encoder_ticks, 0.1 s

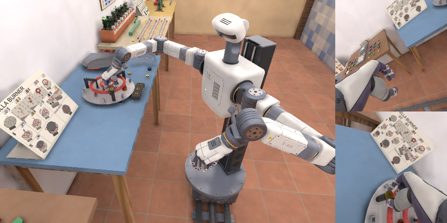R joints 92 68 -85 99 73 -65 32, 602 -371 115, 0 1 -100, 100 2 0, 10, tips 10 29 125, 19 62 126, 7 45 70, -10 42 62, -21 41 56. L joints 84 95 -55 116 102 -78 5, 420 410 223, 0 -1 -100, -94 34 0, 25, tips 15 -27 124, 24 -67 126, 7 -67 126, -10 -40 66, -21 -40 60. Torso joints 564. Base. Camera 709 778 819, -30 -72 -63, -92 39 -1
3098,2825,1080,3170,2882,1312,2416,10,10,29,125,19,62,126,7,45,70,-10,42,62,-21,41,56,3006,3127,1417,3373,3204,1157,2104,25,15,-27,124,24,-67,126,7,-67,126,-10,-40,66,-21,-40,60,564,0,0,2048

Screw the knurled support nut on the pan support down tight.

3098,2825,1080,3170,2882,1311,2416,1,19,40,122,17,52,123,7,45,69,-10,42,62,-21,41,56,3006,3127,1417,3373,3204,1157,2104,25,15,-26,125,24,-67,126,7,-67,126,-10,-40,66,-22,-40,59,564,0,0,2048
